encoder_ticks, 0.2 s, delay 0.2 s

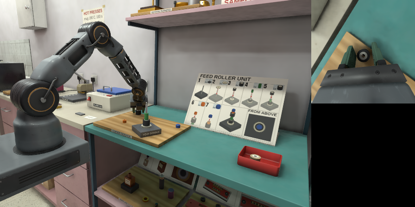R joints 2 41 98 68 30 74, 623 70 907, 44 45 -78, 73 -69 1, 43. Torso joints 508. Base. Camera -189 -694 1208, 77 60 -23, 62 -78 2
2069,2515,3163,2820,2390,2888,43,508,0,0,2048

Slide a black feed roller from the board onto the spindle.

2068,2525,3158,2826,2393,2876,3,508,0,0,2048
